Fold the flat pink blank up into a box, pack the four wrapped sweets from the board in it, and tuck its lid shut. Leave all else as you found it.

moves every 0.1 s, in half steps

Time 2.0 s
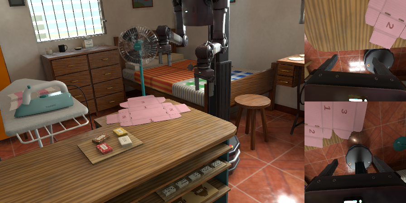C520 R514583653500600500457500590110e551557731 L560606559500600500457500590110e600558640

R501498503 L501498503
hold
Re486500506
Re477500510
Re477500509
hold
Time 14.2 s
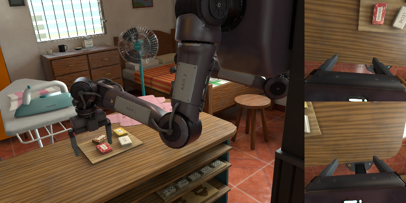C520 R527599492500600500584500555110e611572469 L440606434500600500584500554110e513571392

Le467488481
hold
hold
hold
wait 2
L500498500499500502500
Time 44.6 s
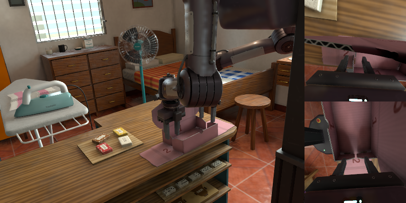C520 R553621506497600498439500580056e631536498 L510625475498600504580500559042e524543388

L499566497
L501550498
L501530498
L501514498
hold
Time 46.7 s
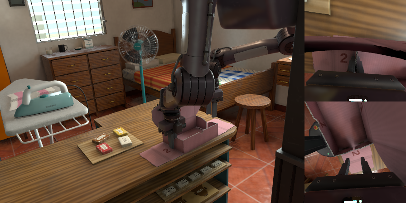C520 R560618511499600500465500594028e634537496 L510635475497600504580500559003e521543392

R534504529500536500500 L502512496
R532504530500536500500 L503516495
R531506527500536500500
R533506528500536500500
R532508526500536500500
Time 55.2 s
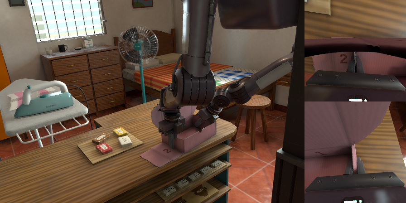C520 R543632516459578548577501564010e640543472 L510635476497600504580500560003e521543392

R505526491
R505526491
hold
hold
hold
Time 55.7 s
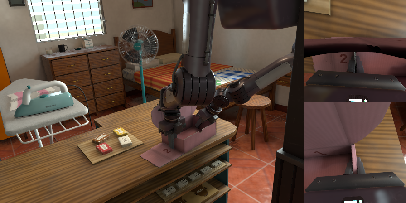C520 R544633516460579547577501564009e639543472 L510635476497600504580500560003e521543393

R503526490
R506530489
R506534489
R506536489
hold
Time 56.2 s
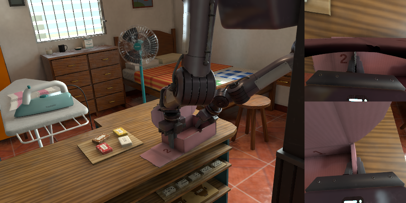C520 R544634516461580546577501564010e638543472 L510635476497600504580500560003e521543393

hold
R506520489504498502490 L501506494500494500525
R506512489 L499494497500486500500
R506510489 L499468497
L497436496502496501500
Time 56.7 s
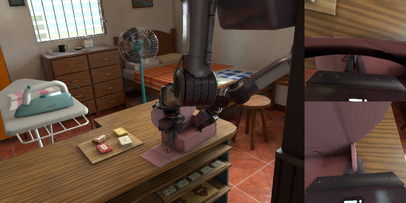C520 R544634516460580546576501564009e639543472 L510633476497600504576500565012e522544391

L494418490
L486420484502500501500
L462452464
L438488445
L428508435498500499500
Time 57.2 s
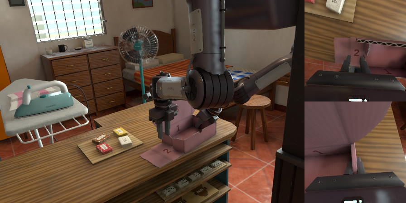C520 R544633515460579546576501565009e639543472 L499618467496600505576500565028e528542382

L429518433496500498500
L432532435496500495500
L438544442496500495500
L444552448495500497500e469500507
L449556455496500498500
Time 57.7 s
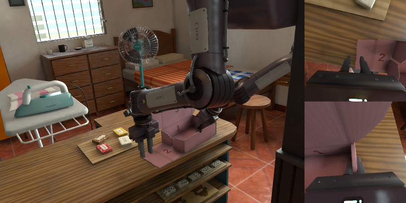C520 R544633515460580546576501565009e639543472 L482629451500600501576500565028e529542382

L469552473498500499500
L493544492498500499500
L511524506
L516506513
L517498511505500494500
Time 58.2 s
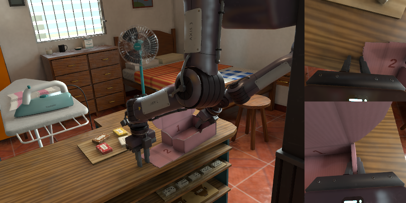C520 R544634515461580546576500565009e639543472 L480636449501600500575500566026e524542384

L515492510511500488500
L513486509515500485500
L513482509516502482500
L515482510519502481500
L518482514520500479500
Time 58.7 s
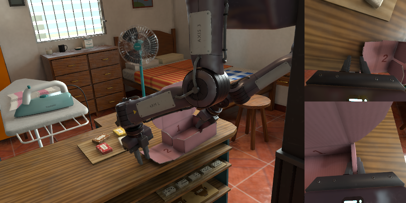C520 R544634515461580546577500564009e639543472 L481633450515598513574480564026e529543390

L522480523517500480500
L527478535516502483500
L529480549512502486500
L532484560508500489500
L535494566505500494500
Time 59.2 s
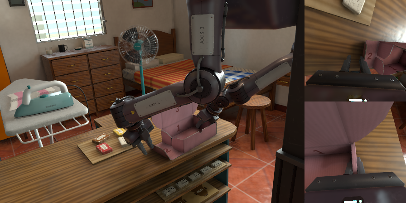C520 R544634516462580547578500563009e639543472 L486627460527593523571464561027e530544401

L524498553
L514514534498500504500
L501530512493498510500
L498536499490498511500
L503530499493500510500
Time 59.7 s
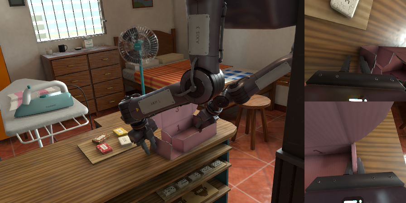C520 R544634516462580546577500564009e639543472 L487633466522596518573472563028e529544400

L509508505502500501500
L514484507510500489500
L520464517521498486500
L528456524527496487500
L535458532525492495500
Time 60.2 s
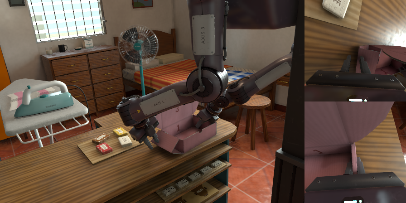C520 R544634515462580546577500564009e639543472 L492626470529590532568457559027e533544403

L540464537520490506500
L542474540515490519500
L541482542510490528500
L539488541506488532500
L535496536504490536500
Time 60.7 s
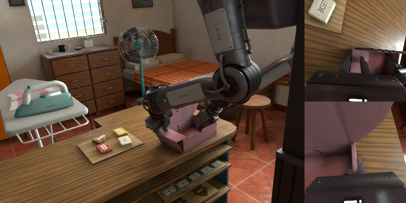C520 R544634516461580546577500564009e639543472 L501620480505590543571466562029e547541391

L532512530503492538500
L522524523503492538500
L512532511502494539500
L506536501502496539500
L501538494503498538500
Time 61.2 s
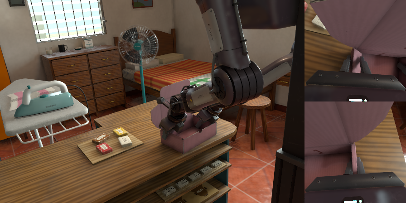C520 R544634515461580546577501564009e639543472 L505627484471584545576491565029e544540383

L497536492505498534500
L497520494502498522500
L497506494
hold
L496502495500500500500
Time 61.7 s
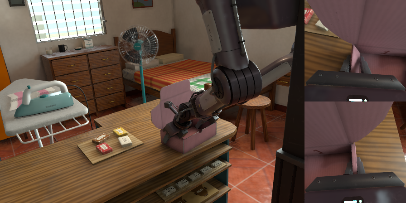C520 R544634515461580546576501564009e639543472 L505631484460579547576500565028e545541384

hold
hold
L492500494499500502472
L488496493499502502500
L489496494500502500500
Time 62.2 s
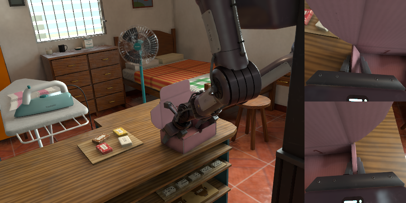C520 R543633515460580545576501565009e639543472 L505631483461579548577500564025e544541384

hold
hold
L504498502
hold
hold
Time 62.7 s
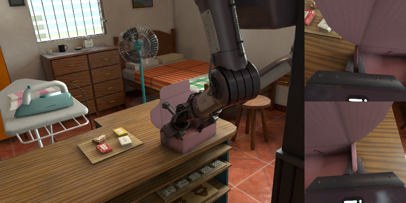C520 R544633515461580546577501564009e639543472 L503631482461579547577500564009e543541383

L505504503500502500497
L505510503
L506516501
L506520501
L507526499
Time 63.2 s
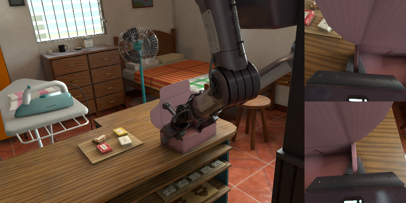C520 R544634515461580546577501564009e638543472 L503631482460578548577500564009e543541384

L507530499499500497506
L510532498
L510530498
hold
hold
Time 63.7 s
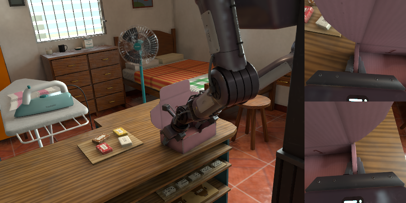C520 R544634515461580546577501564009e638543472 L503633482461580546576500564010e543541385

hold
R515502497501502503500e514498503 L515512506500504500500
R530496500499506502500 L525502513500508500500
R548494503499508502500 L541500521500510500500
R563494504499512502500 L554498526502512501500
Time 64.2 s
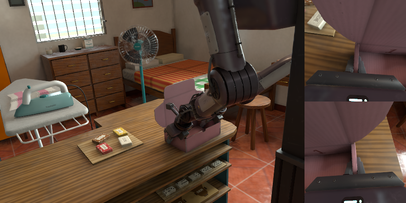C520 R551633516464580548581500559009e643542472 L509633486464580548580500560009e544541385

R561496500499510502500 L553498523502512501500
R547496497499508502500 L543498518502510501500
R522498496 L521500511
L507502504
R497500494497500501500 L502500501500502500500
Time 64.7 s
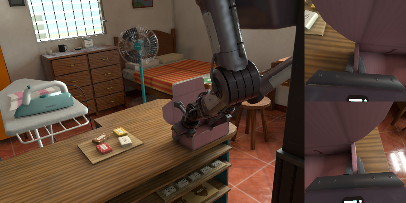C520 R560633517467580550584500555009e650540470 L516633489467580550584500555009e545541387

L502500501
hold
R497498494497498501515 L503500499500500500540
R497500494 L503504499500500500540
R497498494 L503502499500500500540
R497476494492500498500 L505478494492500494540
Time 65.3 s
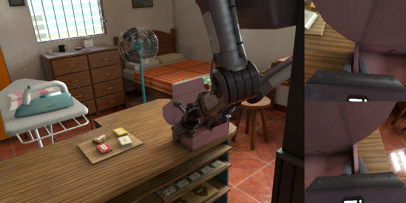C520 R560633516467580550584501555024e650540470 L516633489468580550584500555026e545541387

R502452496487500491500 L508450484483500489536
R504430497481500488500 L510424481478500486500
R509422496478500486500 L507416474475500483500
R528432503478498491500 L478436461480502487500
R549450510481498497500 L446464449489504492500
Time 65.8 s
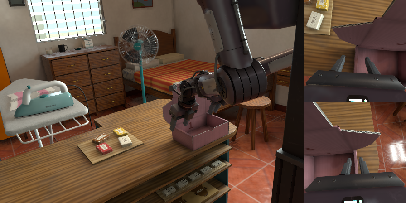C520 R562615516474590535583503555024e657537470 L516616483479592534584500554062e546540381

R568472517486500502500 L425484440495506497500
R579488521486500504500e539478460 L418496441498506499500
R584496521487500507500e536478467 L410504457500506500500
R581498522488498510500 L407508478500506500500
R570498521489498508500 L406516507500506500500
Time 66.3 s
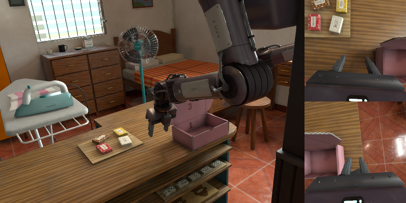C520 R583611522469592523583514555024e668531460 L493615471482593532587500549062e546539378

R555498515491500504500 L411522532500506500500
R529500509495500502500 L413522545500508500500
R509500500 L413522549500508500500
L415522550502506501500
L419520548502506501500
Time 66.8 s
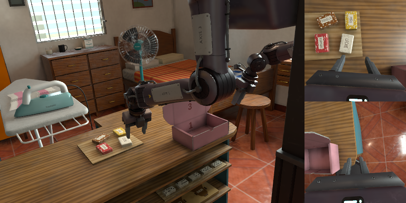C520 R591611524467593519582518554024e670529459 L469622484484593534590500543062e532544397

L431518541500506500500
L447512533500506500500
L471506516
hold
hold
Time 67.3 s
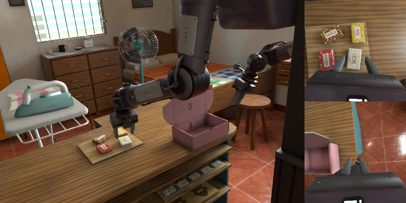C520 R591611524467593519582518554024e671529459 L458625491486593534592499539062e521544408

hold
L502510496500508500500
L500522496500514500500
L498526495500510500500
L500526496
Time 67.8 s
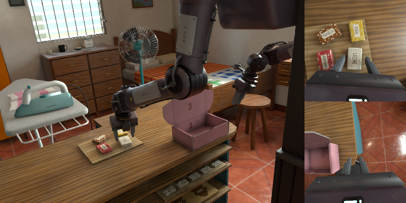C520 R591611524467593519582518554024e670529459 L458629491488593535594500533062e519544408

L502524496
L501518498
L501510498
hold
hold
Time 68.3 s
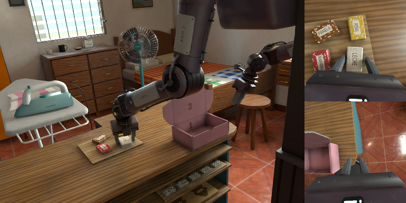C520 R591611524467593519582518554024e671529459 L458633490488593535594500533062e517543410

hold
L502500496500500500484
hold
L501498498
hold
hold
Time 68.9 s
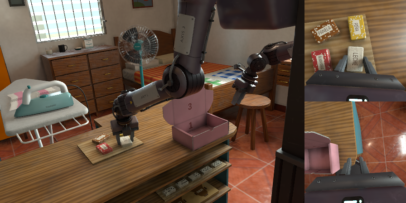C520 R591611524467593519582518554024e670529459 L458633490488593535594500533048e517543409

hold
hold
Le487498495
Le477496488
L501482498
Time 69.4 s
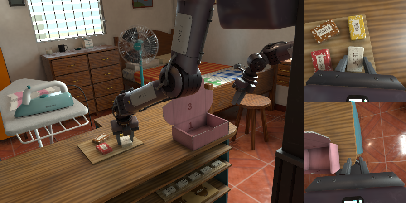C520 R591611524467593519582518554024e670529459 L458633490488593535594500533048e515543408

L501450498
L520436488502498501500
L550442470500494500500
L575458456500492500500
L586470448500492500500
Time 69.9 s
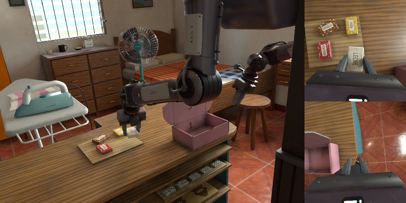C520 R591611524467593519582518554024e671529459 L467620485486593535593500536048e526544396

L590482445500492500500
L588484444500490500500
L590484453500490500500
L596486463500490500500
L598490486500492500500
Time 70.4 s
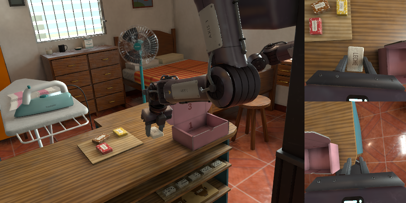C520 R591611524467593519582518554024e670529459 L495615471483593533589500545048e539539375

L596494514501494498500
L592496539500494500500
L589498554500496500500
L587498557500496500500
L587500557500496500500
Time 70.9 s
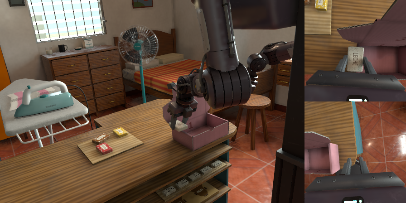C520 R591611524467593519582518554024e670529459 L520614483482593532587500549048e537540378

L587498557500496500500
L587498559500496500500
L585498558500496500500
L586498556501494498500
L577510552
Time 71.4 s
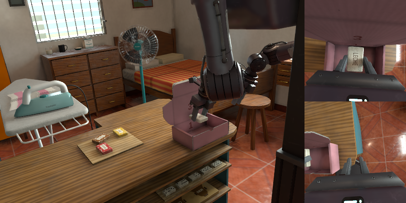C520 R591611524467593519582518554024e670529459 L544615499481593532585500553048e541544397

L558532544500498500500e517498563
L534550529500498500500e495500549
L510560515e482502534
L501556503e479502523
L498546499e484500517
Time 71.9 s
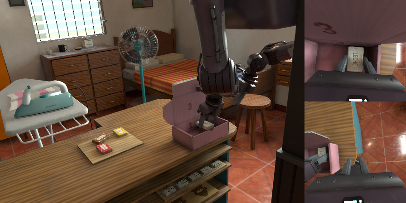C520 R591611524467593519582518554024e670529459 L550627505480593531584500554048e541544410

L501536498e495500513
L502526496e496500512
L502518496
hold
hold
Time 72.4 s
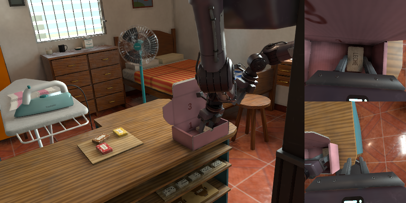C520 R591611524467593519582518554024e670529459 L550634505480593531584500554048e540543412

hold
hold
L499498497
hold
L496498498
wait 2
L499498497
hold
L499498497500500500504
hold
